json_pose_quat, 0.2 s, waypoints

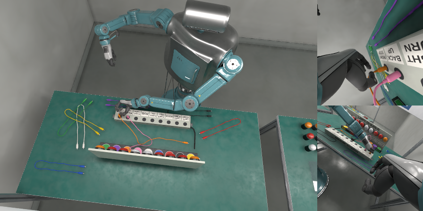R 367 -401 189, -16 20 -97, 77 64 1, 10, tips 18 29 106, 18 65 107, 7 43 74. L 593 -152 87, 86 -2 -51, 4 100 2, 3, tips 18 -33 106, 18 -60 107, 7 -43 70. Base. Camera 800 345 1293, -33 -26 -91, -67 74 3
{"right": {"position": [0.367, -0.401, 0.189], "rotation": [0.117, -0.420, -0.898, -0.059], "gripper": 0.010, "thumb": [0.018, 0.029, 0.106], "index": [0.018, 0.065, 0.107], "middle": [0.007, 0.043, 0.074]}, "left": {"position": [0.593, -0.152, 0.087], "rotation": [0.496, 0.022, 0.868, 0.001], "gripper": 0.003, "thumb": [0.018, -0.033, 0.106], "index": [0.018, -0.060, 0.107], "middle": [0.007, -0.043, 0.070]}, "base": [0.000, 0.000, 0.000]}

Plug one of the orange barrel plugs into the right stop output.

{"right": {"position": [0.369, -0.390, 0.190], "rotation": [0.117, -0.424, -0.896, -0.059], "index": [0.018, 0.065, 0.108]}, "left": {"position": [0.571, -0.151, 0.116], "rotation": [0.495, -0.005, 0.869, 0.016], "gripper": 0.011, "thumb": [0.018, -0.029, 0.107], "index": [0.017, -0.065, 0.108], "middle": [0.006, -0.043, 0.074]}}
